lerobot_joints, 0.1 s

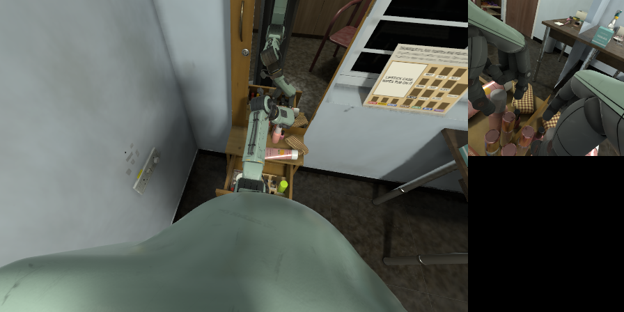R joints -5 28 80 -34 -82 81, 766 -50 275, 31 7 -95, 29 -96 3, 21, tips 19 28 148, 20 85 150, 8 52 89, -13 48 79. Torso joints 591. Base. Camera 96 17 1005, 50 13 -86, 25 -97 0
{"j1.pos": -4.8, "j2.pos": 28.3, "j3.pos": 79.5, "j4.pos": -34.0, "j5.pos": -82.4, "j6.pos": 80.8, "grip.pos": 18, "thumb_x.pos": 18.9, "thumb_y.pos": 28.1, "thumb_z.pos": 148.3, "index_x.pos": 20.0, "index_y.pos": 84.7, "index_z.pos": 149.8, "middle_x.pos": 8.0, "middle_y.pos": 52.0, "middle_z.pos": 89.2, "ring_x.pos": -13.2, "ring_y.pos": 48.2, "ring_z.pos": 79.2, "t1.pos": 590.7, "forward.pos": 0.0, "left.pos": 0.0, "turn_left.pos": 0.0}

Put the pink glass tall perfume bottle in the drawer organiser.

{"j1.pos": -3.2, "j2.pos": 26.9, "j3.pos": 84.1, "j4.pos": -28.7, "j5.pos": -79.6, "j6.pos": 64.1, "grip.pos": 18, "thumb_x.pos": 19.9, "thumb_y.pos": 29.1, "thumb_z.pos": 148.3, "index_x.pos": 19.9, "index_y.pos": 84.3, "index_z.pos": 149.7, "middle_x.pos": 7.9, "middle_y.pos": 52.2, "middle_z.pos": 89.5, "ring_x.pos": -13.3, "ring_y.pos": 48.1, "ring_z.pos": 79.3, "t1.pos": 590.7, "forward.pos": 0.0, "left.pos": 0.0, "turn_left.pos": 0.0}
